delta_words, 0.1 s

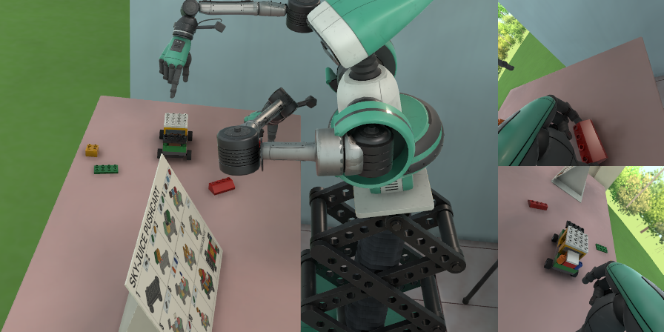R -110 1139 2046, 1 100 0, -30 1 -95, 60, tips 15 -4 125, 15 98 125, 6 43 74, -10 40 66, -21 39 60. L 138 1230 1906, -1 100 -1, 46 0 -89, 40, tips 15 -8 125, 15 -81 125, 6 -44 72, -10 -40 64, -21 -39 58. Base. Camera 1251, 5 57 82, 100 -8 0

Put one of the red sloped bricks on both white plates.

R right 0 open 1t500500500i499500501m500500500r500500500l500500499 L left 2 up 15 tipaway 0 close 15t501481498i502518498m500500497r500500497l501499498 B500500500
